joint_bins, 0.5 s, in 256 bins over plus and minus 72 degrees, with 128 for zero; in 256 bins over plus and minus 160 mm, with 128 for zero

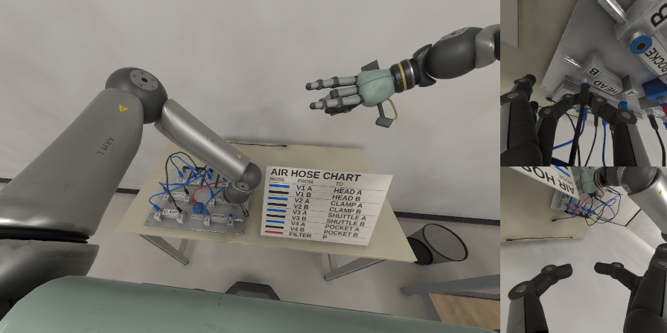R joints 119 62 -99 106 -48 37 39, 562 -146 1312, 20 76 -62, -56 61 57, 30, tips 0 -25 129, 23 103 129, 0 23 131, -23 103 129. L joints 102 6 -131 115 -69 -28 139, 501 116 937, 46 21 -86, -50 86 -6, 0, tips 0 9 142, 23 -78 145, 0 -3 143, -23 -81 144. Torso joints 831. Base. Head 6 49. Camera 135 7 1554, 65 7 -76, 10 -99 0

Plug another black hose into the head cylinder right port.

128 128 128 128 128 128 128 60 128 128 128 128 128 128 128 128 128 128 128 128 130 129 129 129 127 129 129 0 128 144 137 128 108 115 128 108 142 128 110 116 128 128 128 128 128 128
